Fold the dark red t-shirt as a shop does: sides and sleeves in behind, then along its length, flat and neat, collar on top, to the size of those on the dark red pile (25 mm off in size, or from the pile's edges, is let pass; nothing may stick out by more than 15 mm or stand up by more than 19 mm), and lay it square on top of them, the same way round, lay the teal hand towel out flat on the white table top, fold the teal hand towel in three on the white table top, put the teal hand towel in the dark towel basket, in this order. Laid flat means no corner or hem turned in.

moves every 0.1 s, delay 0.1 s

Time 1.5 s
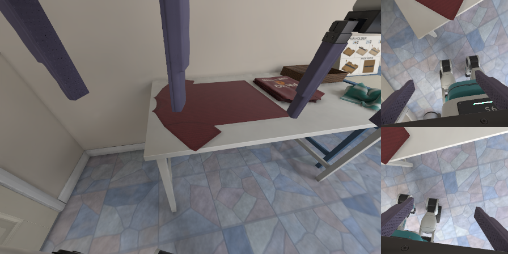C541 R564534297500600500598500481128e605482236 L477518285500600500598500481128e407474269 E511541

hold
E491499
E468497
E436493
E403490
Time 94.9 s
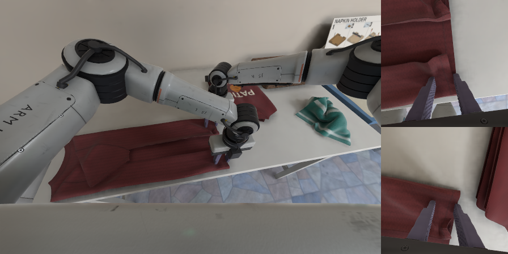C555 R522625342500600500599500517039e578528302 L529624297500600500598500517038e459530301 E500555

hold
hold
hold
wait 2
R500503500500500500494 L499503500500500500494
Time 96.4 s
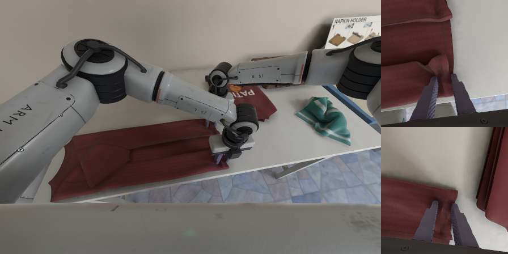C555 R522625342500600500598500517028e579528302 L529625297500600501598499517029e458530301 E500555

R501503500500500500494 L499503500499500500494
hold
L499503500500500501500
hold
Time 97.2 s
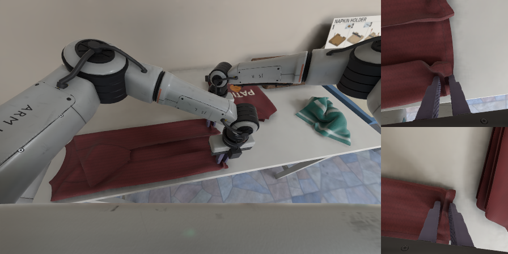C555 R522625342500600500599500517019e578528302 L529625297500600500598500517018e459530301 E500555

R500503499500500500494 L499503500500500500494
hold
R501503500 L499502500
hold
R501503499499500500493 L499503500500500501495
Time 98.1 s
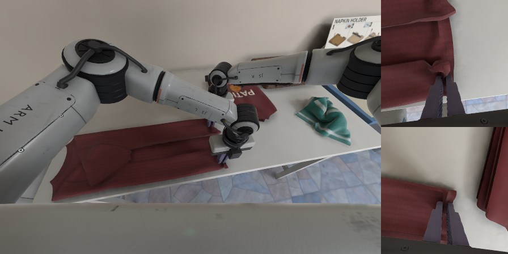C555 R522624342500600500598500517010e579528302 L529625297500600500598500517008e459530301 E500555

L499502500
hold
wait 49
R501500499 L499500500
R500495499 L498495499
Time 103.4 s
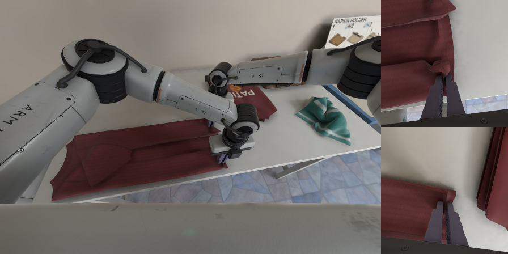C555 R522624342500600500598500517008e579528302 L529624297500600500598500517008e459530301 E500555

R498491499 L497490499
R497488499 L497488499
R497488499 L497488500500500500495
R497488500 L497488500
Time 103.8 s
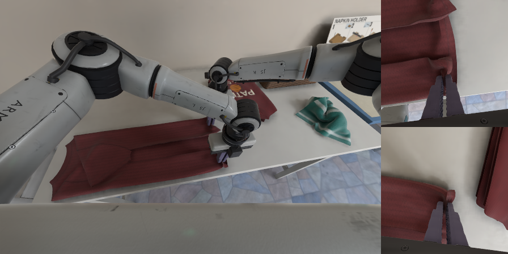C555 R521620341500600500598500517008e579526302 L527620296500600500598500517007e457528301 E500555

R498490500 L497491500
L499496500
hold
L500500500
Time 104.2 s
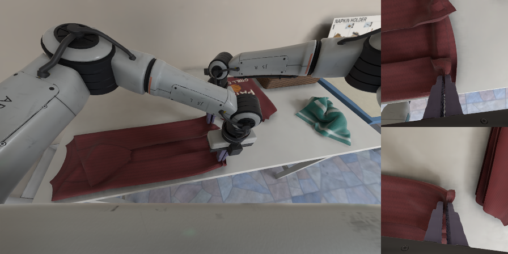C555 R520617341500600500598500517008e579524301 L527617296500600500598500517004e456526302 E500555

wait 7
L501501500
R500505500 L502507500
R500510501 L504513500
R501511501 L504514501
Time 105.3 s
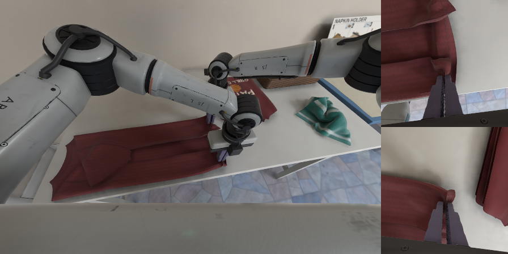C555 R520618341500600500598500517008e579525302 L527618296500600500598500517004e456527302 E500555

R501509500 L503511501
R501508500 L502508500
R501506500 L502506501500500499510e503499499
Re498498501 L501504501e501499499
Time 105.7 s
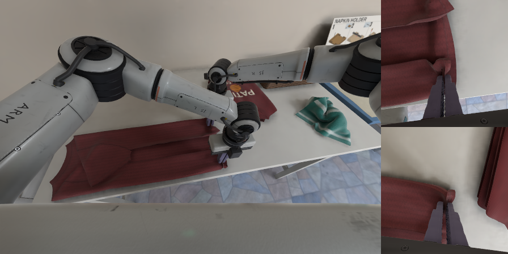C555 R520622341500600500598500517008e578527302 L528623296500600500598500517004e458530301 E500555

L500502500500500500500
hold
L501502500500500500509
L500500500
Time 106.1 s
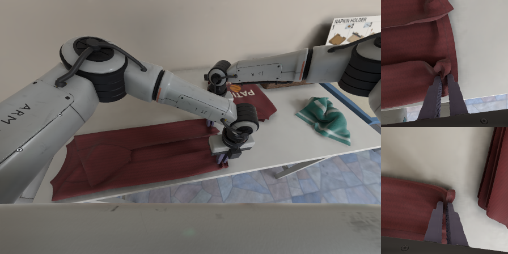C555 R521623341500600500598500517008e578527302 L528624297500600500598500517014e459530301 E500555

L500500500500500500509
hold
L500501500500500500509
hold
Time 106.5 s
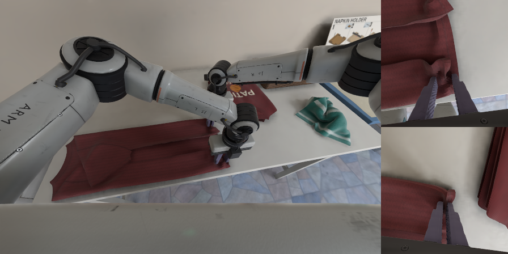C555 R521623341500600500598500517008e578527302 L529624297500600500598500517031e459530301 E500555

L499500500
L498497499
L497494499500500500504
L495491499
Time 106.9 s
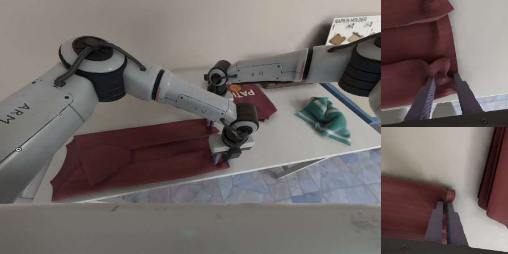C555 R521623341500600500598500517008e578527302 L528624296500600500599500517040e458529301 E500555

L494489499
L496492500
hold
hold
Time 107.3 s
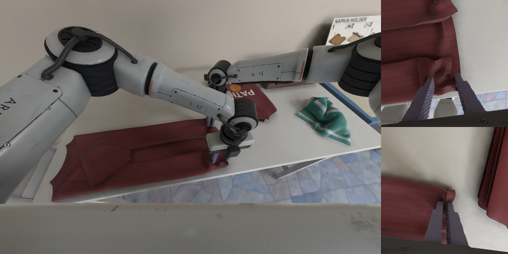C555 R521623341500600500598500517008e578527302 L526620296500600500598500517044e456526302 E500555

hold
hold
L496500502500500500490
L493500505500500500490
L492501507500500500490
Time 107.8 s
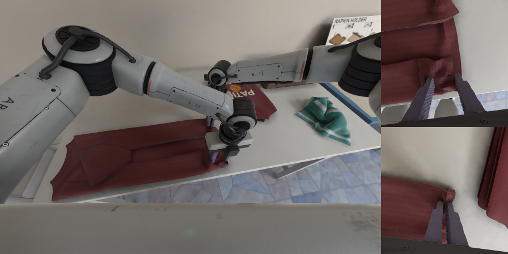C555 R521623341500600500598500517008e578527302 L525620297500600500599500517044e455526302 E500555

L493501506
L495501504500500500490
L497502503500500500490
L499505501500500500490
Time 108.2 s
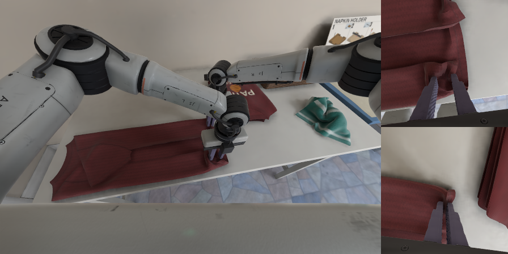C555 R521623341500600500598500517008e578527302 L522620299500600500599500517024e452526302 E500555

L500508500500500500490
L500509500500500500491
L500508500
L501505500
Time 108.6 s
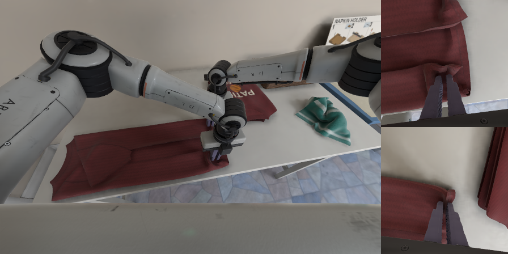C555 R521623341500600500598500517008e578527302 L522624299500600500599500517010e452528302 E500555

L503502500
L506501500
L507501499
L508501499
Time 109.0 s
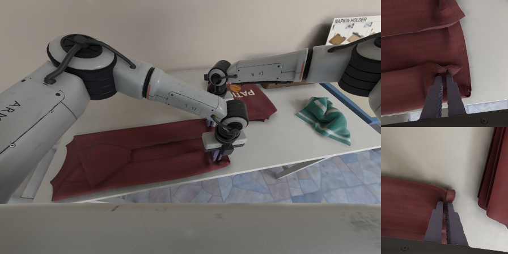C555 R521623341500600500598500517008e578527302 L524624299500600500598500517010e454529302 E500555

L509501499
L510500499
L509500498
L507501498
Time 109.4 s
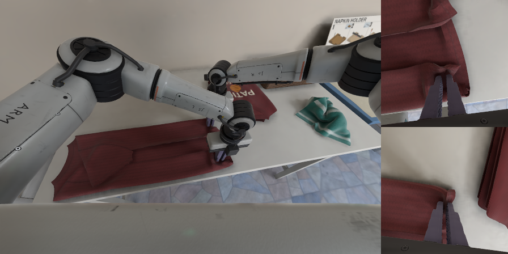C555 R521623341500600500598500517008e578527302 L528624299500600500599500517010e457530301 E500555

L504500499500500500503
L502496499
L501492499500500500504
L499490499
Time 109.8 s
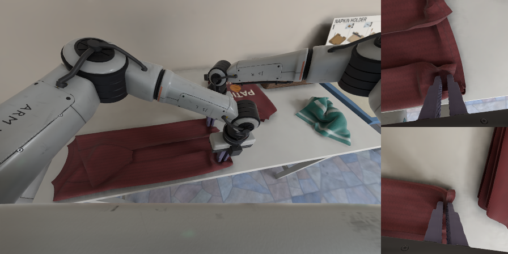C555 R521623341500600500598500517008e578527302 L529623298500600500599500517014e459530301 E500555

L498490499500500500513
L497493499
L496497498500500500513
L495499498
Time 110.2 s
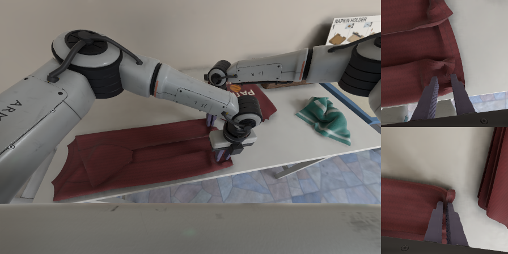C555 R521623341500600500598500517008e578527302 L528620298500600500599500517036e458528301 E500555

L494499498
hold
hold
hold
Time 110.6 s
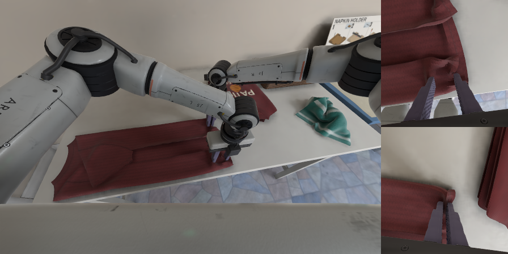C555 R521623341500600500598500517008e578527302 L526619297500600500599500517040e456527302 E500555

L505501497
L509502493
L510503492
L508504494
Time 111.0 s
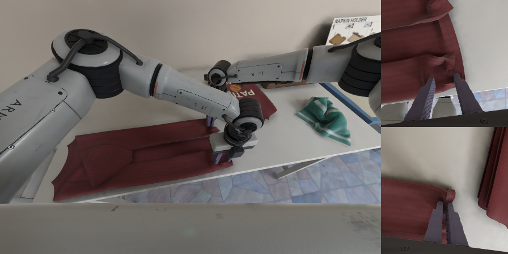C555 R521623341500600500598500517008e578527302 L529620295500600500598500517040e458527301 E500555

L506505496
L504505498500500500497
L502506499500500500508
L500507500
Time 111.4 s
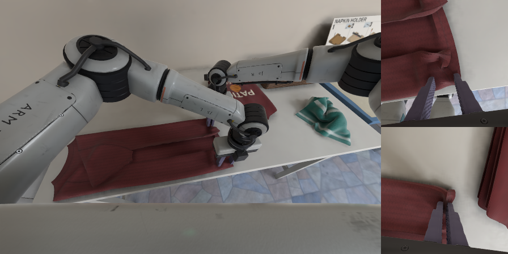C555 R521623341500600500598500517008e578527302 L531622293500600500599500517040e461529300 E500555

L500508500
L500508500
L500506500
hold
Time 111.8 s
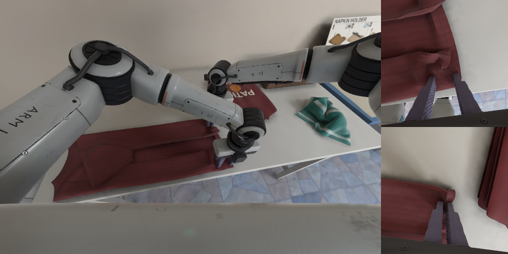C555 R521623341500600500598500517008e578527302 L531625294500600500599500517038e462531300 E500555

hold
hold
hold
L500504500500499500495
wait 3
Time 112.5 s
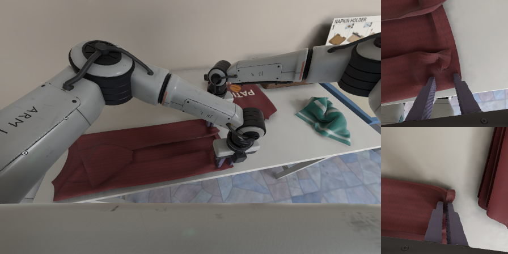C555 R521623341500600500598500517008e578527302 L531625294500600500598500518038e462530300 E500555

hold
hold
L499504500500500500494
hold
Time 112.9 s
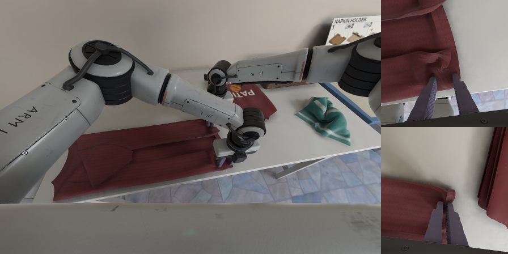C555 R521623341500600500598500517008e578527302 L532625294500600500598500518028e462530300 E500555

hold
hold
L499503500499500500494
hold
hold
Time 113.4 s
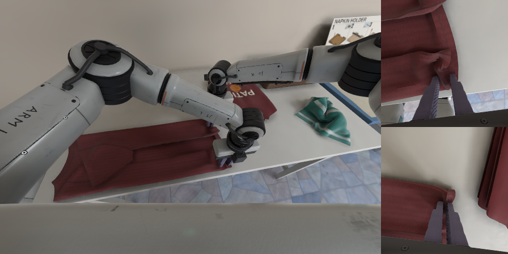C555 R521623341500600500598500517008e578527302 L531625294501600500598499518023e461530300 E500555

L499503499500500501500
L499503500500500501494
hold
L500503500
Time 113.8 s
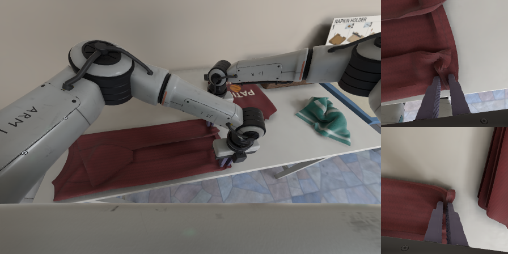C555 R521623341500600500598500517008e578527302 L531625294500600500598500518018e461530300 E500555

hold
L500503500500500500494
hold
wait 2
L499503500500500500495
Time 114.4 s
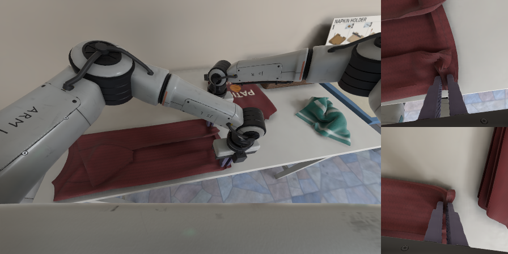C555 R521623341500600500598500517008e578527302 L531625294500600500598500518013e462531300 E500555

hold
hold
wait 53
R499498500 L499500500
R499495500 L498495499
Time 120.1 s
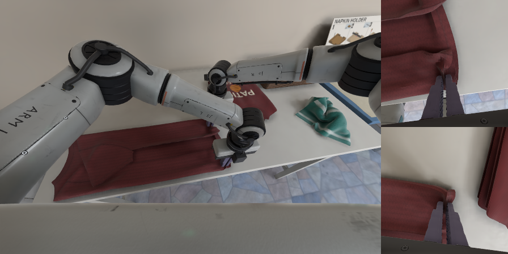C555 R521623341500600500598500517008e578527302 L531625294500600500598500518007e461530300 E500555

R498492500 L497490499500500500495
R498491500 L497488499
R499491500 L498488500
R499492500 L498488500
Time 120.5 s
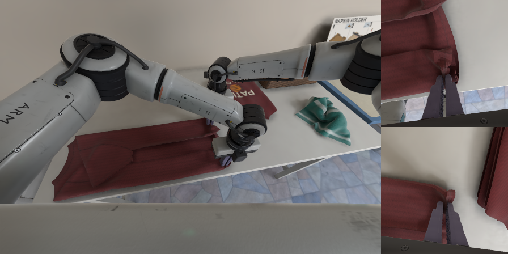C555 R520620341500600500598500517008e578525302 L530621293500600500598500518006e460528301 E500555

R499494500 L498490500
R499497499
hold
hold
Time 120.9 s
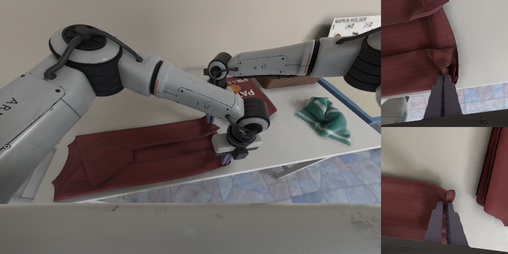C555 R519617341500600500598500517008e578524302 L530617293500600500598500518003e459526301 E500555

hold
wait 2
R497495500 L497494498
R494489500 L494489497
R492486500 L493487497
